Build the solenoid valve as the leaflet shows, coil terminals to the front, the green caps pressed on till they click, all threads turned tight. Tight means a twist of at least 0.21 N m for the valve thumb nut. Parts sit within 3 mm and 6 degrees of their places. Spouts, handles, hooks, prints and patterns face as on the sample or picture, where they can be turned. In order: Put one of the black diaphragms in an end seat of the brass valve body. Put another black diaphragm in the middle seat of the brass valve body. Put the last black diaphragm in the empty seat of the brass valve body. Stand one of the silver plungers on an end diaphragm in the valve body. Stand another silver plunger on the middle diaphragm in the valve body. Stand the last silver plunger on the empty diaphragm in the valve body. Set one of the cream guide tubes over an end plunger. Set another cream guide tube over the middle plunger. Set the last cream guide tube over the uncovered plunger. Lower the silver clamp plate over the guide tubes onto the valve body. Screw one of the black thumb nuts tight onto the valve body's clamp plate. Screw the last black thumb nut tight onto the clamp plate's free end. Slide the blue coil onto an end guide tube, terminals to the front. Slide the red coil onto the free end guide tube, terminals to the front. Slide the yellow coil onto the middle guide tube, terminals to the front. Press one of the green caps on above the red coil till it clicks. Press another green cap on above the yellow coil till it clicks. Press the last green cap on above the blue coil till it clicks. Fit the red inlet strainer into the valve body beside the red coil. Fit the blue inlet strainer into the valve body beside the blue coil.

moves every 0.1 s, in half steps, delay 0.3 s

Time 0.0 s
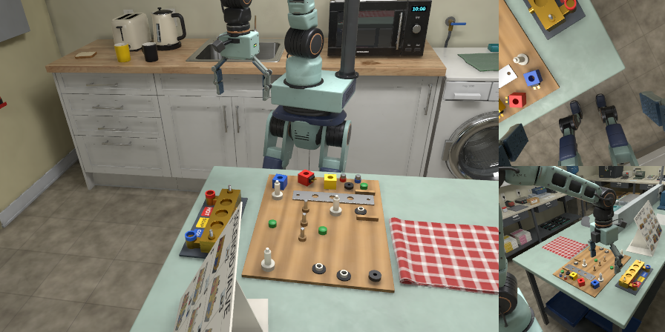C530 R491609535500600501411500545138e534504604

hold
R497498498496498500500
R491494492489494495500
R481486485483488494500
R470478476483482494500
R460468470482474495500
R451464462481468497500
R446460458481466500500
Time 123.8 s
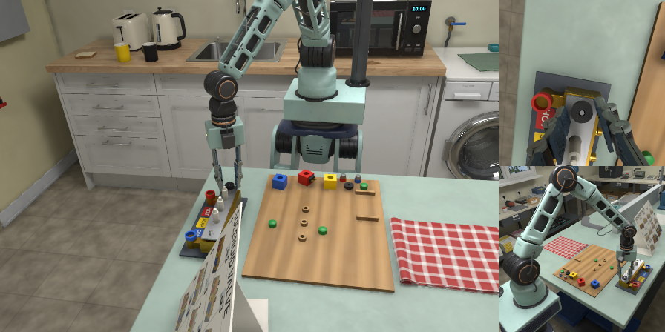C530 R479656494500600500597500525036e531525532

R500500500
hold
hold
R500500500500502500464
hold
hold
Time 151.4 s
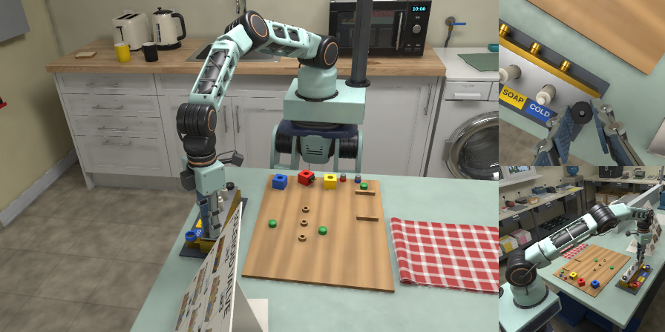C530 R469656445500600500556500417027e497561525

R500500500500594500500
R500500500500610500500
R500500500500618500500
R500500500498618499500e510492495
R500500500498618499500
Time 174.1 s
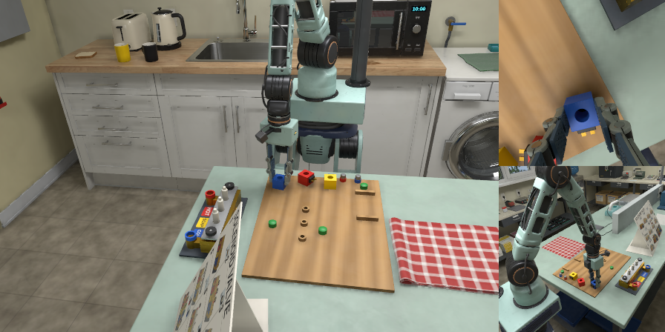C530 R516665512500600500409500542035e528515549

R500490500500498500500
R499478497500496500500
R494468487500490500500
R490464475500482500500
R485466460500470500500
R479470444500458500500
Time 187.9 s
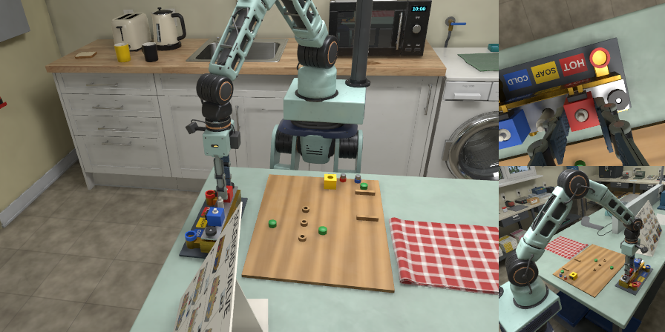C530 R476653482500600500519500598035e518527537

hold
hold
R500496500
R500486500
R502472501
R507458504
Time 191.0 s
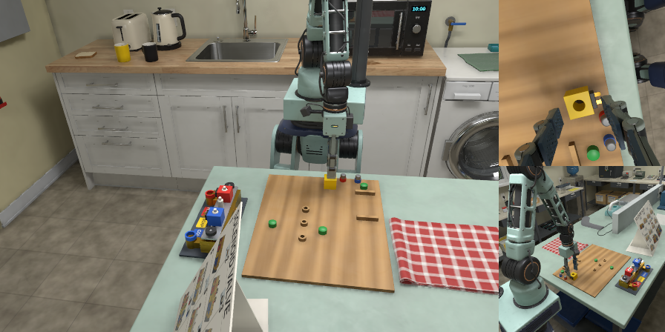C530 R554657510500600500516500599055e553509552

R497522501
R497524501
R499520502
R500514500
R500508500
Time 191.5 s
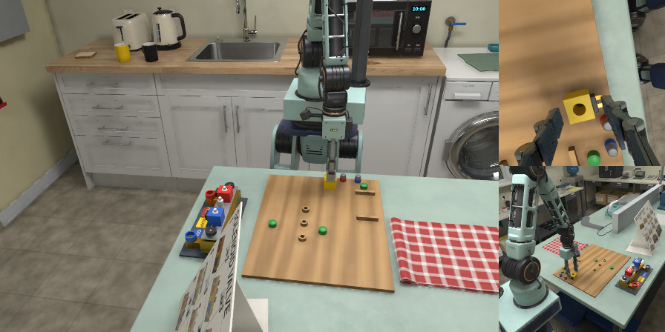C530 R554661510500600500516500599055e553511549

hold
hold
R500500500500500500460
R500500500500500500460
R500500500500500500460
R500500500500500500460
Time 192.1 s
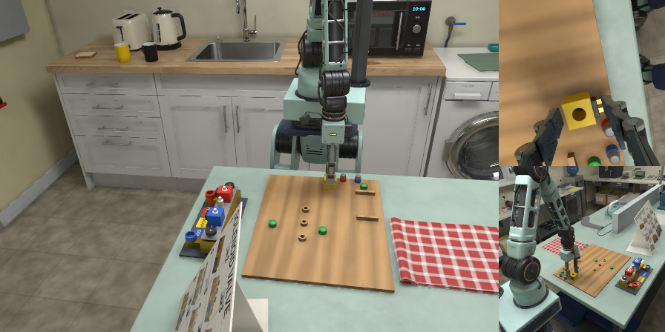C530 R553663510500600500516500599055e553512546

R500500500500500500490
R500500500500500500490
R500500500500500500490
hold
hold
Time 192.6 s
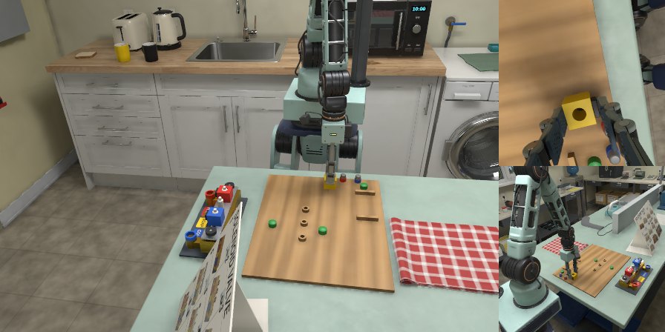C530 R553663510500600500516500599042e553512546

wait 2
R500490500
R498476499500498500500e491488525
R489460495500494500500
R474450488500488500500
R456454479500476500500
R439466469500466500500
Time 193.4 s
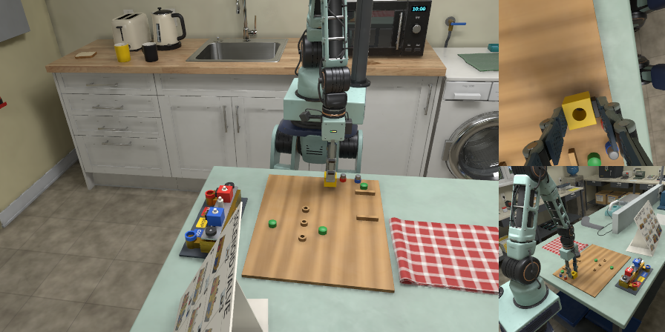C530 R553660510500600500515500599042e552511548

R420472458500456500500
R405474452500448500500
R395472450501442503500
R391472447501442503500
R389470444499440502500
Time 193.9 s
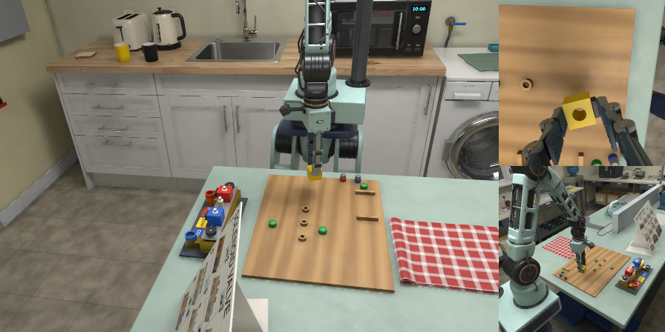C530 R540650503501600500490500599042e546509555

R390472446499438502500
R392472446499438502500
R392470446499440502500
R396472448499442502500e437532484
R399474450499444502500
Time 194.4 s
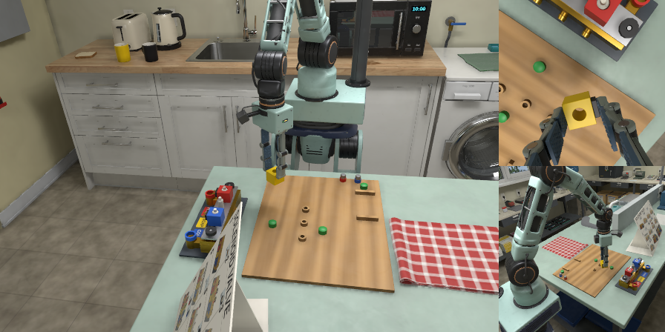C530 R508642487501600501434500575042e532513550

R412478456499452502500
R426484463499460502500
R443498471499468502500
R456512479499474502500
R475520487497486501500
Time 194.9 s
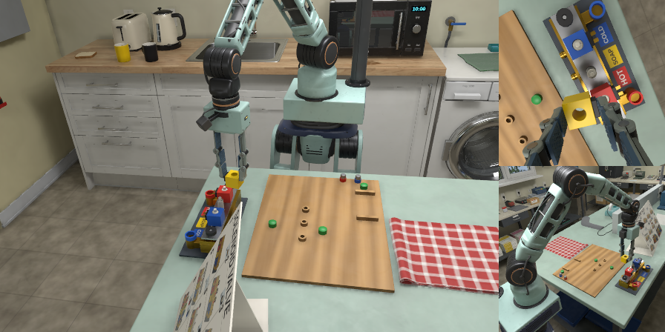C530 R481635474501600501406500535042e515523545

R490520494497494501500
R497512498499498502500
hold
hold
hold
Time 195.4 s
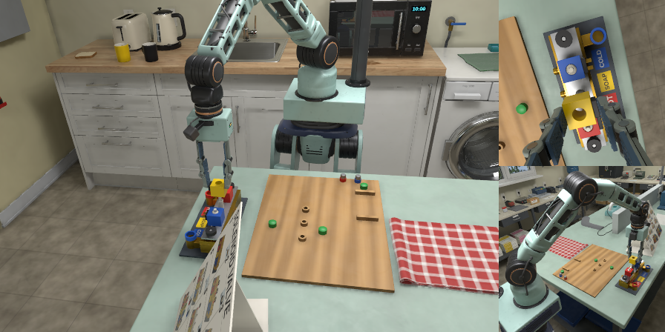C530 R473639470500600500402500519042e509530541

hold
R501504498
R499510497
R499514497
R498516499
R500522500
R500528500
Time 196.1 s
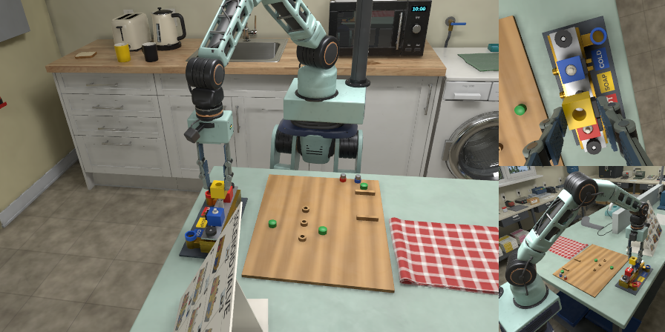C530 R473640469500600500402500519042e508530540

R500532500
R500528500
R501522503
R499518502
R500514500
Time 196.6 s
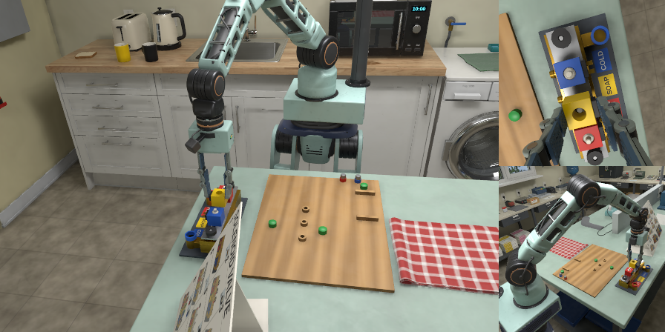C530 R473646469500600500402500519042e507533538

R500510500
R500506500
hold
hold
R500500500500500500510
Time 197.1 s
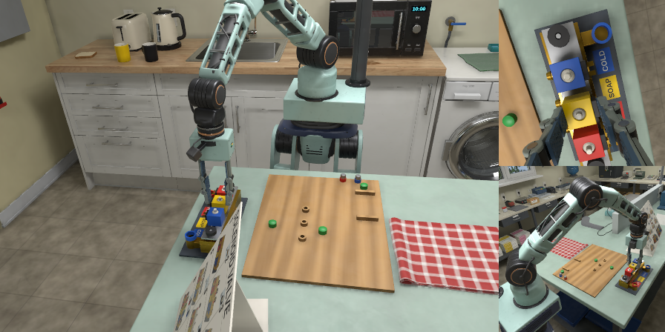C530 R473651469500600500402500519042e506535537

R500500500500500500509
hold
hold
R500494500
R500486500
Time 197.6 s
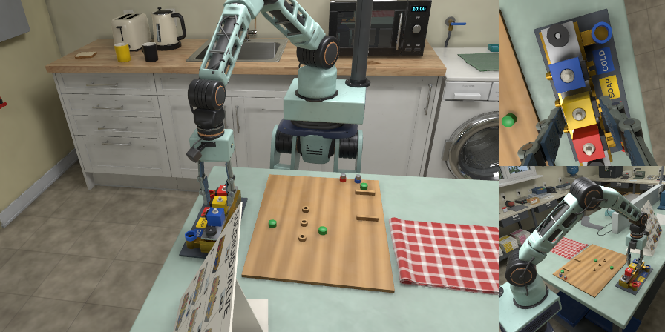C530 R473652469500600500402500519052e506535537

R503470499
R505454496500496500500
R512452489500490500483
R523464482500484500500
R533486471500476500500
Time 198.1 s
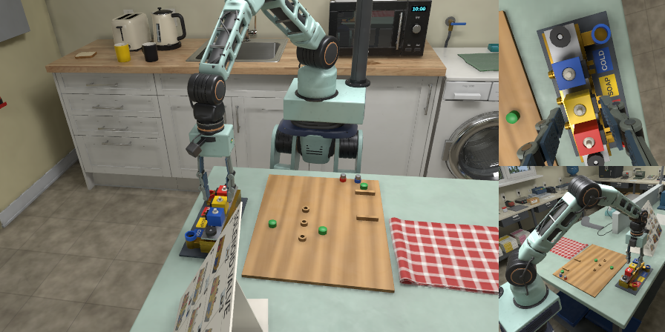C530 R473649469500600500402500519052e507534538

R540506464500468500500
R545520462500466500500
R548524469500466500500
R549522479500464500500
R547522490500464500500
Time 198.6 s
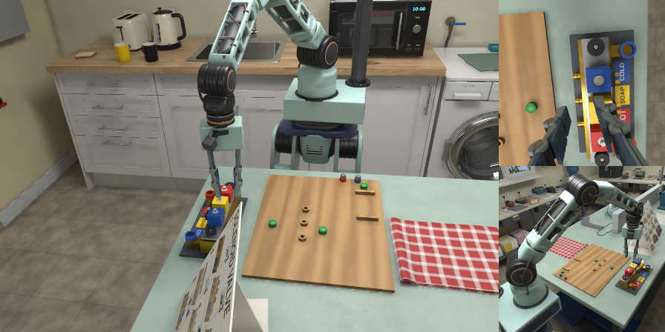C530 R480642463500600500400500501035e510532537

R549524501500466500500
R552524514500466500500e503492507
R553524522500466500500
R549528527500466500500
R546534525500470500500
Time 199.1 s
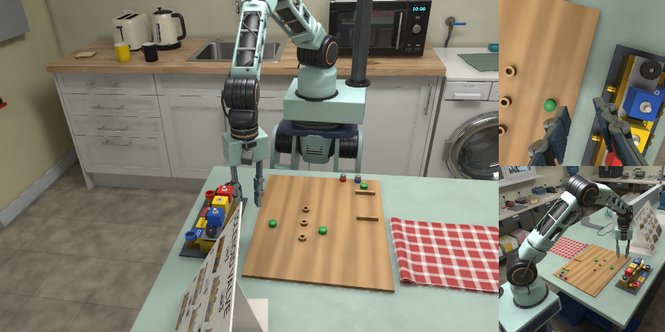C530 R495649459500600500406500465035e512534533

R535540520500478500500
R523540512500486500500
R511532505
R503520502500498500500
hold
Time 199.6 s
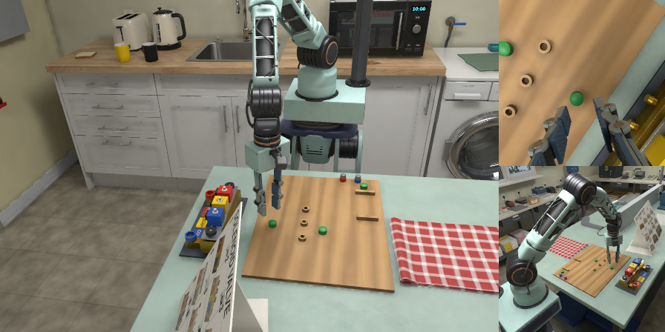C530 R506658465500600500419500442035e513532535

hold
hold
hold
R501508498
R501518498
R501526498
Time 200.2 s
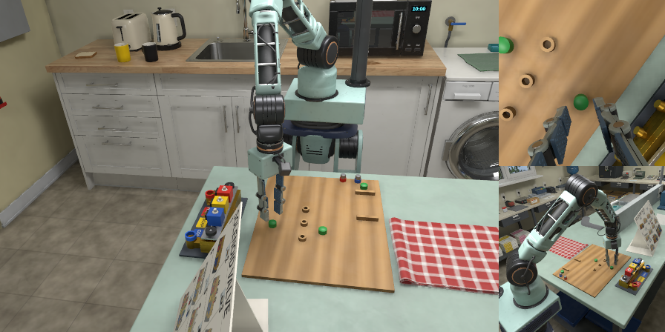C530 R507661465500600500420500440035e513534533

R502530497
R501526498
R500518500
R500508500
hold
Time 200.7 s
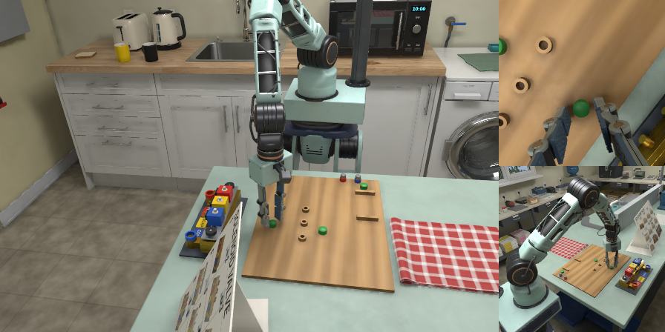C530 R508666465500600500420500440035e512536531

hold
R500500500500500500466
hold
hold
hold
hold
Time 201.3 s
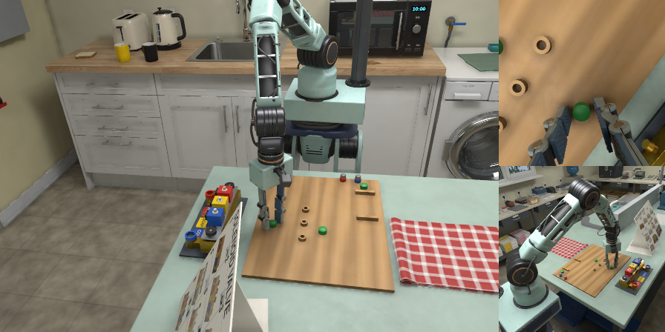C530 R508669465500600500420500440035e512538530

hold
hold
hold
R500490500
R499476502
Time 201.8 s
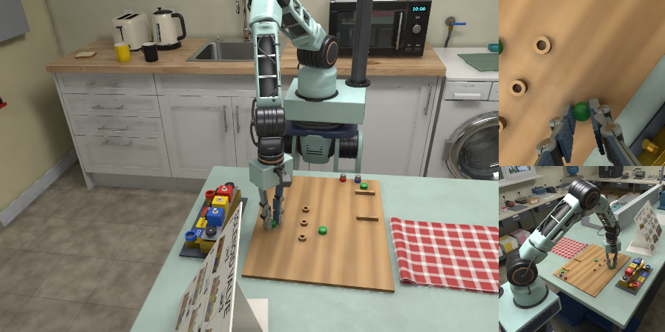C530 R508669465500600500420500440021e512538529

R492456505500498500500
R485438509
R467428519501496498500
R446428529501494498500
R431438537501492498500
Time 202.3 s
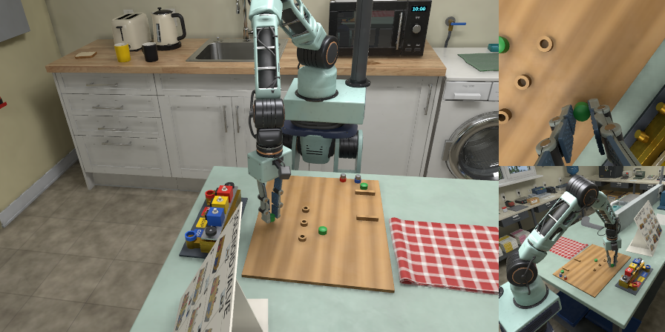C530 R507662466499600500420499440021e512535532

R424448542502492501500
R421456542502492501500
R425464540500492500500
R436480533500492500500e474498533
R451498526502494501500
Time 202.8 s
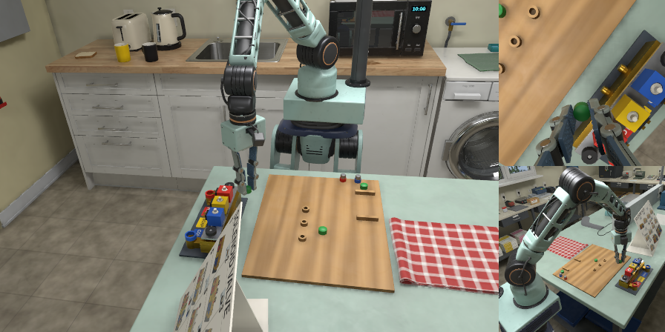C530 R490645474500600500424500435021e509527545

R469512516502496501500
R486518508
R496512502
hold
hold
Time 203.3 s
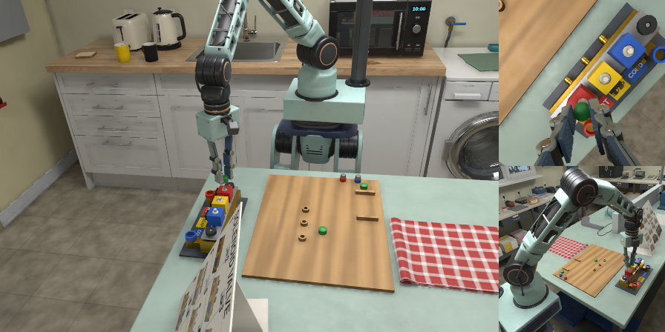C530 R477643481500600500428500431021e504526552

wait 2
R501508498
R499514497
R499516497
R501514498
R500514500
